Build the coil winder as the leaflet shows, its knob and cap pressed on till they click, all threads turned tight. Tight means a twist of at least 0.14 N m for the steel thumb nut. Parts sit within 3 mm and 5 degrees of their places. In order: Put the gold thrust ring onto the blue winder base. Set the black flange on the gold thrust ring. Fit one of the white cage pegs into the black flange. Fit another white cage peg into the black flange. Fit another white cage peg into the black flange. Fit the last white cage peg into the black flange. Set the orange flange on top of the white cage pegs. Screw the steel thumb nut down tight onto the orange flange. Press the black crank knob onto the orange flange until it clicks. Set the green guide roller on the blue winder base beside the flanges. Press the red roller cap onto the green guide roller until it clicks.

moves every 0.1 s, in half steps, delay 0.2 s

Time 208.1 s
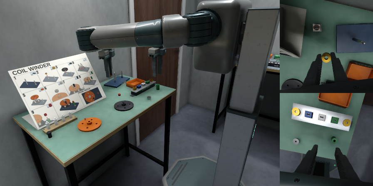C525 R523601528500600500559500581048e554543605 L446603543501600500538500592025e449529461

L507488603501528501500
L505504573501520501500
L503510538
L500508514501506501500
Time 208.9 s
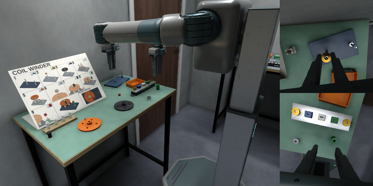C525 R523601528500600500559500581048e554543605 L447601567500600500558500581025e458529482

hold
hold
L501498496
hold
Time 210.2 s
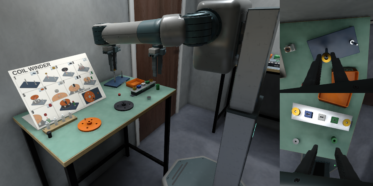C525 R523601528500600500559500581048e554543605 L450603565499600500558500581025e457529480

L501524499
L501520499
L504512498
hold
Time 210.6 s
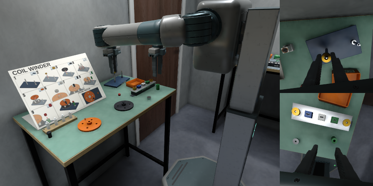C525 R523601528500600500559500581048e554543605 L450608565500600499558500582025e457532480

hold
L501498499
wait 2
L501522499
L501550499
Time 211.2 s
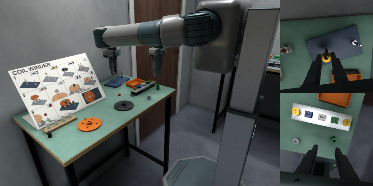C525 R523601528500600500559500581048e554543605 L450609565500600500558500582025e457533480

L501576499
L501582499
L501566499
L503546497
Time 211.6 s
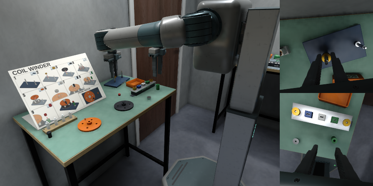C525 R523601528500600500559500581048e554543605 L450619565500600499558500582025e459539481

L503522497
L503510497
hold
hold
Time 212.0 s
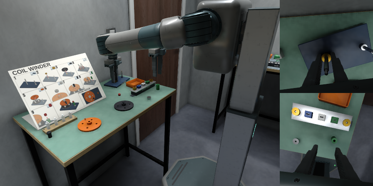C525 R523601528500600500559500581048e554543605 L450625565500600500558500582025e459542482

L501500499500500500512
hold
hold
hold
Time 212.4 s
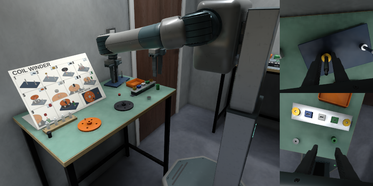C525 R523601528500600500559500581048e554543605 L450625565500600499558500582037e459542482

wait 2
L504470493
L508442483
L517424450
L530432413500500500509
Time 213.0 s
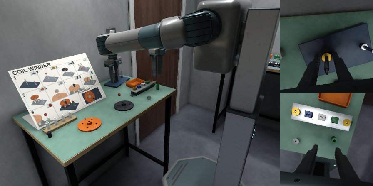C525 R523601528500600500559500581048e554543605 L450622564500600500558500581037e458540480

L537456381
L541478366
L540494359
L541500357
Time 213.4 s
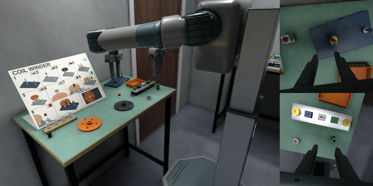C525 R524601528500600500559500581048e555543605 L454614551499600500558500581046e452536469

L540502356
L540500356
L540500356499502499500
L540502356
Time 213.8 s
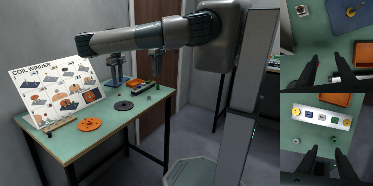C525 R523601528500600500559500581048e555543605 L461614524499600501558500581046e445535441

L540502356
L537502356
L535504357
L536510366
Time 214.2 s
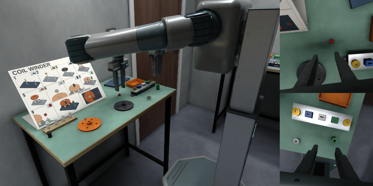C525 R523601527500600500559500581048e555543605 L467614504499600501559500581046e445535425

L529526396e520504406
L521540431
L512534467
hold
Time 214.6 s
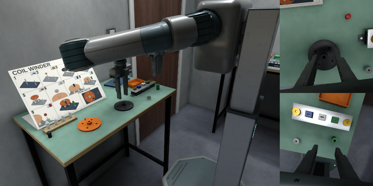C525 R523601527500600500559500581048e555543605 L472616483499600501559500581046e448536404

hold
L503500500
hold
hold
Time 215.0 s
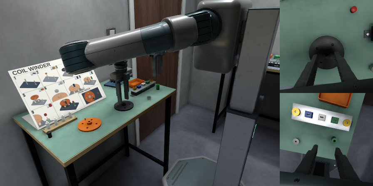C525 R523601528500600500559500581048e555543605 L472620480500600500559500581046e449537400

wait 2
L502498504
hold
L503496503
hold
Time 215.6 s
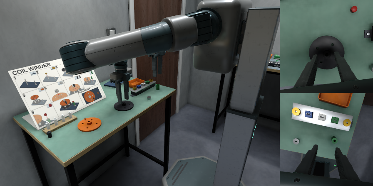C525 R523601527500600500559500581048e555543605 L472620480500600500559500581046e449537401

hold
hold
L501512501
L501526501
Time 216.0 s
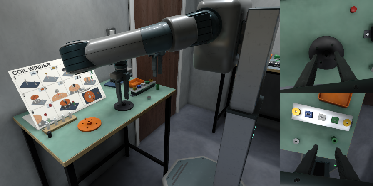C525 R523601527500600500559500581048e555543605 L472620480500600500559500581046e449537401

L503536500
L503534500
L503522500
hold
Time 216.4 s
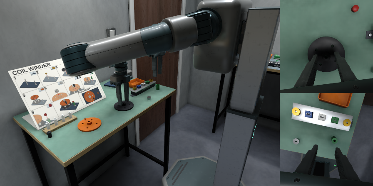C525 R523601527500600500559500581048e555543605 L472624481500600500559500581046e449539401

L503502500
hold
L503498500500502500460
L503498500500502500460
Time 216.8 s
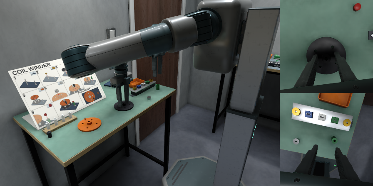C525 R523601527500600500559500581048e555543605 L472627481500600500559500581046e449541401

L503498500500500500463
hold
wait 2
L502470504
L502440513500496500500
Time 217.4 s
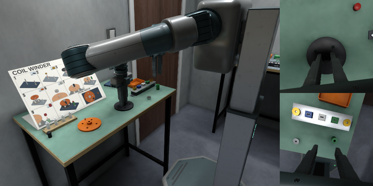C525 R523601527500600500559500581048e555543605 L472627480500600500559500581023e449541401

L501416542500486500500
L501414572500474500500e478464573
L499430603500464500500
L491448621500458500500
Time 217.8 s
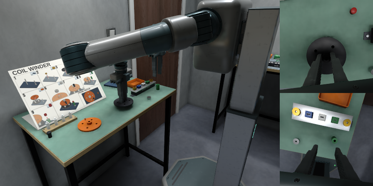C525 R523601527500600500559500581048e555543605 L472620482500600500557500582023e448538402

L483462626500454500500
L470468625500454500500
L461470623501452501500
L453470620501452501500
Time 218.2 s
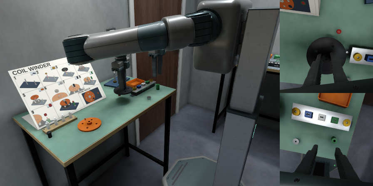C525 R523601528500600500559500581048e555543605 L470609503501600499534500594023e444534425

L448470622501452501500
R503498500 L447470620501454501500
L447470620501454501500
L448470616502456504500
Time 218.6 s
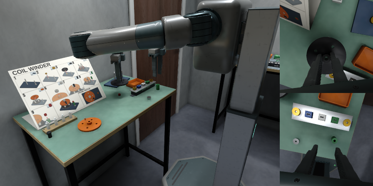C525 R523601527500600500559500581048e554543605 L462605524501600499507501600023e445533443

L458474600502462504500
L467480576502470504500
L482486546501482501500
hold
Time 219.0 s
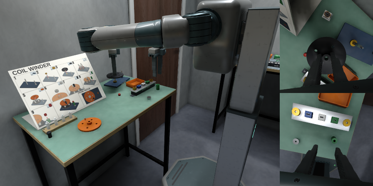C525 R523601528500600500559500581048e554543605 L453601543500600499482501598023e448531459

hold
L501498499
L501498499
hold
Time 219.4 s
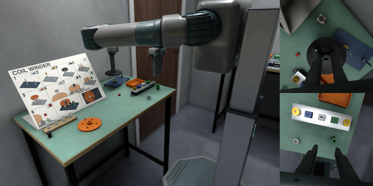C525 R523601528500600500559500581048e554543605 L451599547500600500476500597023e449530461

hold
L501498523
L499500545
L497502574
L494502585
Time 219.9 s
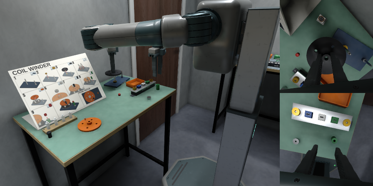C525 R523601527500600500559500581048e555543605 L451600548500600500477500597023e450530464

L495502581
L496502565
L498506540
L499514518501498501500
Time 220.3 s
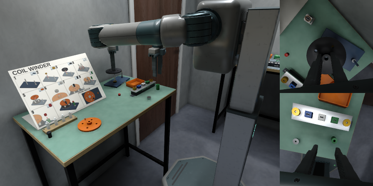C525 R523601528500600500559500581048e554543605 L450600560501600499477501597023e454530475

L500520503
L501524499
L501524499501500501500
L501520499
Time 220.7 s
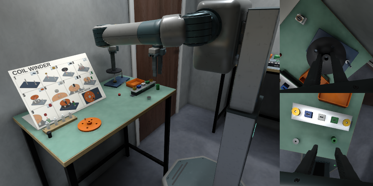C525 R523601528500600500559500581048e554543605 L450603565500600500476500597023e457532480

hold
L503504497
hold
hold
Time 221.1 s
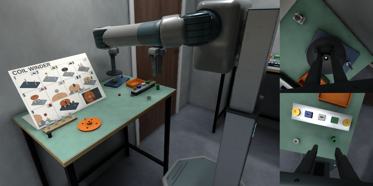C525 R524601528500600500559500581048e554543605 L450606565500600500476500597023e457534480

hold
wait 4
L501496496
hold
hold
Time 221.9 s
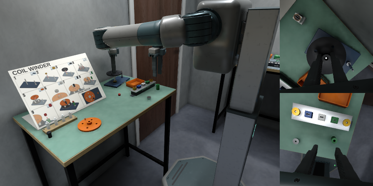C525 R523601528500600500559500581048e554543605 L450607565500600500476500597023e457534480

hold
L501520499
L501544499
L501566499
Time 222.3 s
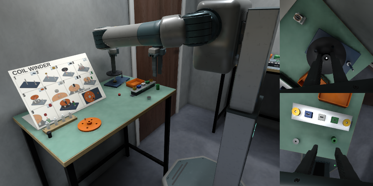C525 R523601528500600500559500581048e554543605 L450607565500600500476500597023e457534480

L501570499
L501556499
L503540497
hold
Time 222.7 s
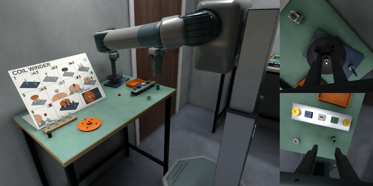C525 R523601528500600500559500581048e554543605 L450616565500600500476500597023e458539480

L503508497
L501500499
hold
hold
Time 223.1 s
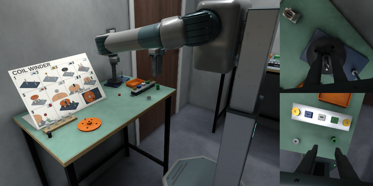C525 R523601528500600500559500581048e554543605 L450621565500600500476500597023e459542480

hold
L501498499500500500512
hold
hold
hold
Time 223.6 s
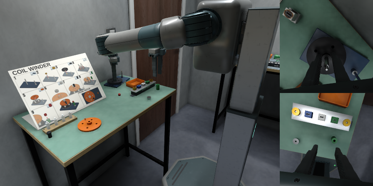C525 R523601528500600500559500581048e554543605 L450621565500600500476500597035e459542481

L501468499
L503434497
L501394493
L502378480
L498392446
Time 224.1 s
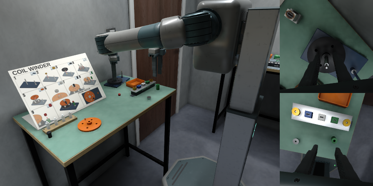C525 R523601528500600500559500581048e554543605 L450615565500600500476500597035e457537480

L497422410
L493464376
L492492360
L491510355
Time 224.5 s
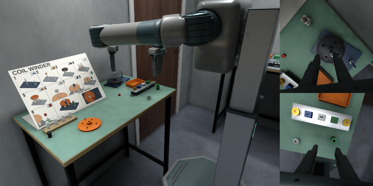C525 R524601528500600500559500581048e554543605 L449600558499600500476499597035e453530472

L493518353499500499497e469504364
L490518353
L486518355
L477518355
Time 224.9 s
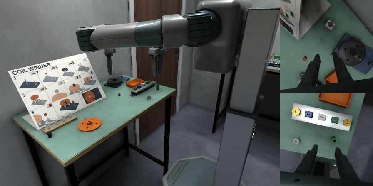C525 R523601527500600500559500581048e555543605 L447600532499600501476499597032e445530443

L472518358499498499500
L462518360
L455516364
L447518367
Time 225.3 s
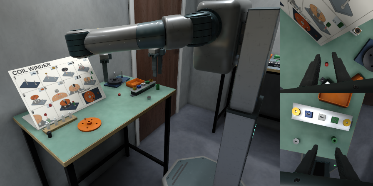C525 R523601527500600500559500581048e555543605 L443603508499600501475499597032e444531420

L441516370
L434516375
L428516378e527494410
L423516381e526492423
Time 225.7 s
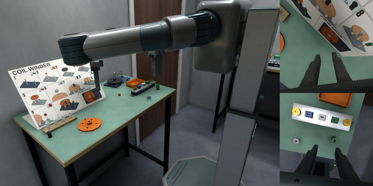C525 R523601527500600500559500581048e555543605 L434606486500600501475499597032e448531399

L421516382
L420514384
L423514386
L433510402499498501500
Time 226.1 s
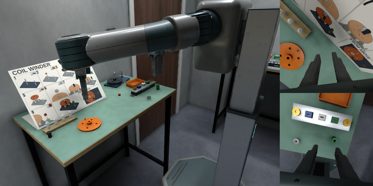C525 R523601527500600500559500581048e555543605 L422609468500600500475500597032e452530389

L448508424
L469504454
hold
hold
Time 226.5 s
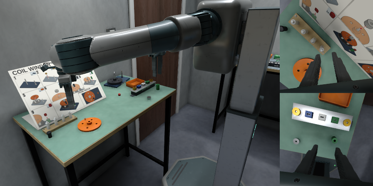C525 R523601527500600500559500581048e555543605 L409612450500600500474500597032e456530379

hold
L503498500500500500500
hold
hold
